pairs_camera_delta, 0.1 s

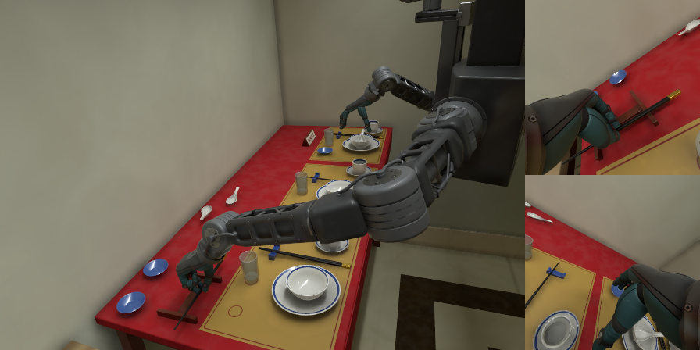R 377 -192 1440, 11 89 44, -79 -19 59, 96, tips 15 -12 123, 21 106 124, 4 106 125, -13 107 122. L -153 282 891, 11 89 44, 94 5 -34, 1, tips 15 -38 124, 24 -55 125, 6 -55 125, -10 -40 61. Base. Camera 1435, -11 -89 -44

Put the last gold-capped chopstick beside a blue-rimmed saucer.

R: position x=+0 y=+0 z=+0 thumb thumb_x=+0 thumb_y=+0 thumb_z=+0 | L: position x=+9 y=-31 z=+4 rotation rx=+0.3 ry=+2.2 rz=+1.1 grip=-1 thumb thumb_x=+1 thumb_y=-10 thumb_z=-4 index index_x=-1 index_y=+5 index_z=-2 middle middle_x=+0 middle_y=+5 middle_z=-2 ring ring_x=+0 ring_y=-1 ring_z=-3 | base forward=+0 left=+0 turn_left=+0.0
